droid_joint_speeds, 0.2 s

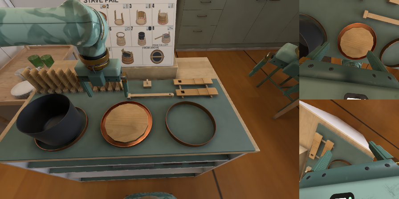R joints 81 77 -58 106 123 -116 111, 475 -436 180, 17 0 -98, -69 -71 -12, 110. L joints 115 34 -100 111 132 -103 107, 452 127 169, 1 2 -100, -2 -100 -2, 110. Torso joints 276. Base. Camera 167 -3 485, 62 -2 -78, -3 -100 0

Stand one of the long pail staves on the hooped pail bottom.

[-0.08, 0.15, 0.07, 0.07, 0.06, 0.09, -0.45, 0.00, 0.04, 0.04, 0.04, 0.00, 0.05, 0.08, 0.09, 0.36, 0.000, 0.000, 0.000, 0.00]
